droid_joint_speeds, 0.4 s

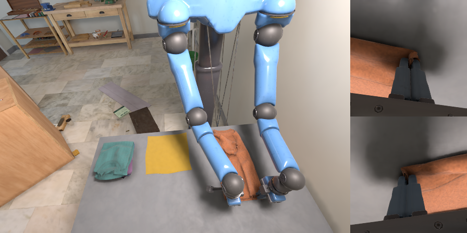R joints -16 40 52 10 -92 -73, 623 -21 817, -6 17 -98, -100 1 6, 3. L joints -6 36 59 10 -97 -82, 624 117 818, -6 -17 -98, 100 0 -6, 5. Torso joints 655. Base. Camera 843 -241 1643, -68 -1 -73, 6 100 -6

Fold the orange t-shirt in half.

[0.00, -0.07, 0.19, 0.01, -0.08, 0.00, 0.99, 0.00, -0.04, 0.13, 0.00, -0.07, 0.00, 0.93, 0.000, 0.000, 0.000, 0.000]
